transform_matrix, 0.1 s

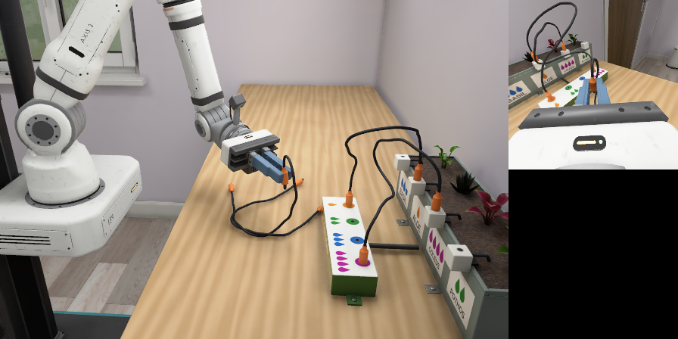R 539 -97 132, 67 -71 -20, -73 -68 -1, 12. Base. Camera 544 -823 464, -7 91 -41, 100 8 0
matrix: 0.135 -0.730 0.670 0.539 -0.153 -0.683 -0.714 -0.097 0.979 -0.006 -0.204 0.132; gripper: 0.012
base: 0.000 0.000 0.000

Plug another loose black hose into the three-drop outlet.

matrix: 0.152 -0.687 0.710 0.582 -0.135 -0.726 -0.674 -0.126 0.979 0.006 -0.203 0.115; gripper: 0.000
